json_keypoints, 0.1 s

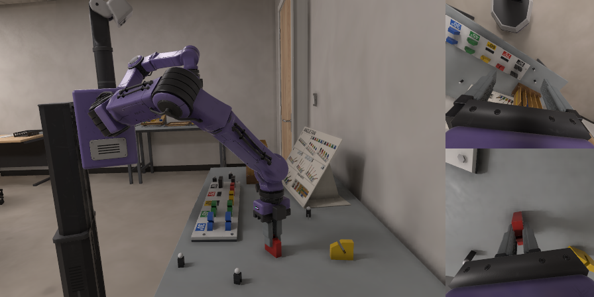R 476 -424 41, 0 0 -100, 99 17 0, 18. L 386 175 408, 0 0 -100, 0 100 0, 94. Base. Camera 130 -1172 472, 27 94 -19, 96 -28 -5
{"right": {"points": [475.9, -424.5, 160.7, 457.6, -427.4, 40.6, 494.6, -421.1, 40.7]}, "left": {"points": [386.4, 175.3, 527.6, 386.4, 232.3, 407.6, 386.6, 118.3, 407.6]}, "base": [0.0, 0.0, 0.000]}

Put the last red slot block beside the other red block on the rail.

{"right": {"points": [475.9, -424.7, 162.4, 466.3, -426.0, 42.4, 486.0, -422.7, 42.5]}, "left": {"points": [386.2, 175.3, 527.8, 386.2, 232.4, 407.8, 386.4, 118.4, 407.8]}, "base": [-0.1, 0.0, 0.000]}
